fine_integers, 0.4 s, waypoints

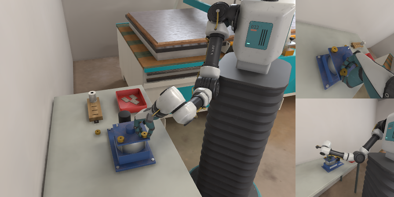R 510 -282 138, 0 0 -100, -8 -100 0, 15, tips 9 32 123, 24 61 125, 5 63 125, -10 41 58, -21 40 53. Base. Camera 1114 103 754, -72 -44 -53, -52 86 -1
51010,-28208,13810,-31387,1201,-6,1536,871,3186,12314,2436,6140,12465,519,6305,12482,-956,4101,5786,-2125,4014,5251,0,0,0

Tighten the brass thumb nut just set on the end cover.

50866,-28330,13913,-31366,1330,5,1535,827,3056,12328,2441,6293,12466,522,6461,12484,-952,4095,5846,-2087,4006,5245,-12,-5,-5
